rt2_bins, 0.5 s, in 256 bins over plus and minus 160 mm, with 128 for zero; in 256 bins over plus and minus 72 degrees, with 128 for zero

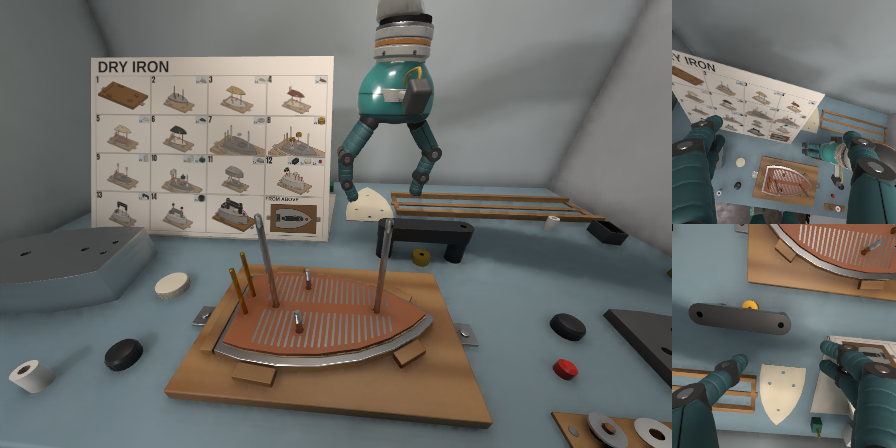R 489 -124 100, 0 1 -100, 5 100 1, 79, tips 0 -49 145, 12 47 147, -12 47 147. L 536 63 403, 48 -16 -86, -4 -99 16, 126, tips 0 75 145, 12 -74 147, -12 -74 147. Base. Head -8 32. Camera 197 -12 226, 84 -12 -53, -14 -99 0

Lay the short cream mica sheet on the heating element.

0 205 120 102 127 128 115 96 128 128 128 128 128 128 128 128 128 128 128 128 128 128 128 0 128 128 128 128 128 128 128 128 128 128 128 128 128 128
